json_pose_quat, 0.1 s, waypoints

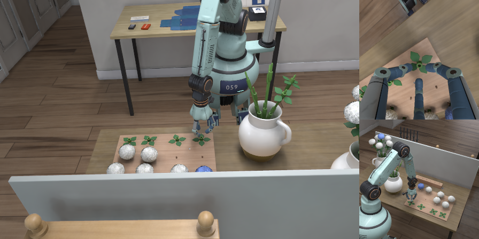R 319 -219 54, 0 0 -100, 95 32 0, 33, tips 0 -25 146, 21 12 146, -22 12 146. Base. Camera 1308 -394 930, -78 6 -63, 13 99 -6
{"arm": {"position": [0.319, -0.219, 0.054], "rotation": [0.002, 0.585, 0.811, -0.001], "gripper": 0.033, "thumb": [0.000, -0.025, 0.146], "index": [0.021, 0.012, 0.146], "middle": [-0.022, 0.012, 0.146]}, "base": [0.000, 0.000, 0.000]}

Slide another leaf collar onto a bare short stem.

{"arm": {"position": [0.320, -0.219, 0.036], "rotation": [0.001, 0.584, 0.812, -0.004], "gripper": 0.019, "thumb": [0.000, -0.021, 0.144], "index": [0.017, 0.010, 0.145], "middle": [-0.016, 0.010, 0.144]}, "base": [0.000, 0.001, -0.001]}
